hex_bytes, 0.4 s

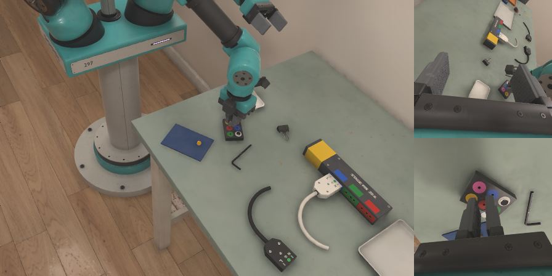R 151 823 779, 0 100 0, 75 0 -66, 12. L 254 644 1001, 63 31 -71, -64 -32 -70, 94. Camera 869, 7 76 65, 100 -9 0

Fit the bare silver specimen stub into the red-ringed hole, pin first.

8067F685D800800800E92800801800800800800000
